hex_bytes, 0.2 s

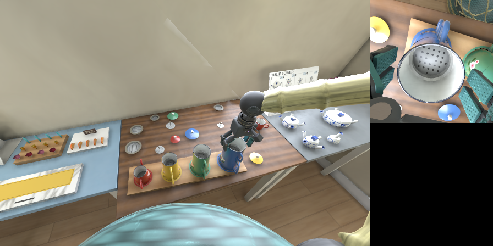R 231 519 377, 0 100 0, -98 0 -19, 104. Base. Camera 1489, 0 71 70, 100 0 0

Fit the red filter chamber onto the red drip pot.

7F47E97048007FE81D131800800800
